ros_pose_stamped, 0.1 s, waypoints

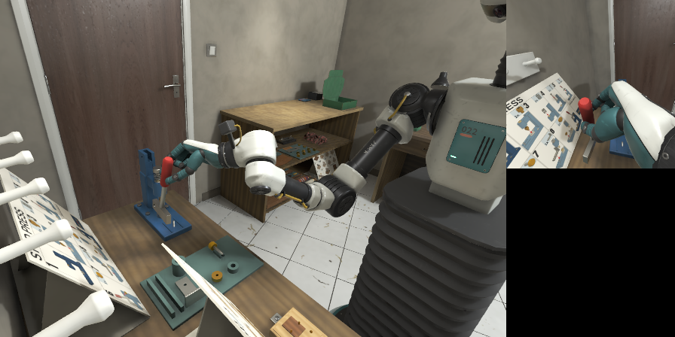R 660 -405 270, 77 -16 -62, 4 -95 30, 8, tips 15 31 124, 15 63 126, 7 45 62, -10 43 56, -22 42 51. Base. Camera 845 147 559, -56 -71 -42, -80 60 7
pose: {position: {x: 0.6596, y: -0.4053, z: 0.2699}, orientation: {x: 0.896, y: 0.084, z: 0.416, w: 0.130}}
gripper: {position: 0.0079}
thumb: {thumb_x: 0.0148, thumb_y: 0.0309, thumb_z: 0.1244}
index: {index_x: 0.0151, index_y: 0.0626, index_z: 0.1256}
middle: {middle_x: 0.0066, middle_y: 0.0450, middle_z: 0.0625}
ring: {ring_x: -0.0100, ring_y: 0.0431, ring_z: 0.0558}
little: {little_x: -0.0219, little_y: 0.0418, little_z: 0.0507}
base: {forward: 0.0000, left: 0.0000, turn_left: 0.000}

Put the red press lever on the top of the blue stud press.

pose: {position: {x: 0.6413, y: -0.4697, z: 0.3168}, orientation: {x: 0.897, y: 0.087, z: 0.414, w: 0.130}}
gripper: {position: 0.0000}
thumb: {thumb_x: 0.0172, thumb_y: 0.0512, thumb_z: 0.1174}
index: {index_x: 0.0182, index_y: 0.0425, index_z: 0.1184}
ring: {ring_x: -0.0102, ring_y: 0.0433, ring_z: 0.0557}
little: {little_x: -0.0215, little_y: 0.0418, little_z: 0.0507}
base: {forward: -0.0002, left: 0.0009, turn_left: 0.000}
